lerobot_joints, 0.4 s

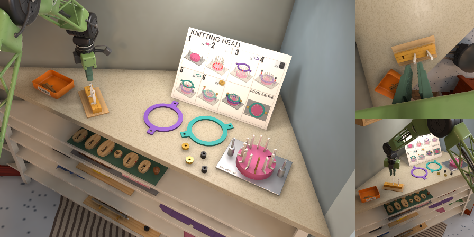R joints 12 44 88 0 48 -123, 927 -190 123, 0 1 -100, -94 -34 0, 14. Torso joints 618. Camera -193 -433 1004, 71 -7 -70, -5 -100 5
{"j1.pos": 12.4, "j2.pos": 44.4, "j3.pos": 87.9, "j4.pos": 0.4, "j5.pos": 47.6, "j6.pos": -122.6, "grip.pos": 13, "t1.pos": 618.3}

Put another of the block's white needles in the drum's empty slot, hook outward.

{"j1.pos": 12.3, "j2.pos": 45.4, "j3.pos": 88.5, "j4.pos": 0.0, "j5.pos": 46.1, "j6.pos": -122.3, "grip.pos": 13, "t1.pos": 618.3}
